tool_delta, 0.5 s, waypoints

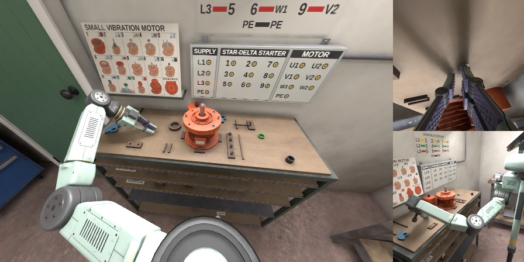R -233 453 494, 63 76 17, 3 -23 97, 12. Base. Head 9 43. Camera 493, 0 68 73, 100 0 0

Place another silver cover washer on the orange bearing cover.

R476365479501499500499
